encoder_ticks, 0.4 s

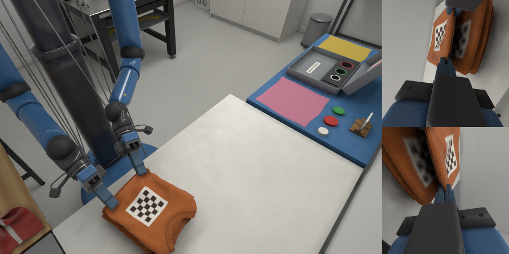R joints -1 -19 109 8 -26 -101, 512 -193 99, 90 8 -44, 43 8 90, 7. L joints -47 -7 98 -49 -38 -23, 485 -69 99, 88 -26 -40, -43 -8 -90, 5. Torso joints 723. Base. Camera 865 -224 738, -47 47 -75, 71 70 0
2033,1829,3293,2135,1749,898,7,1511,1965,3158,1487,1617,1789,5,723,0,0,2048

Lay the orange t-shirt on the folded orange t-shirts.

2031,1841,3282,2131,1748,903,4,1523,1972,3150,1496,1627,1777,0,723,-7,-1,2048
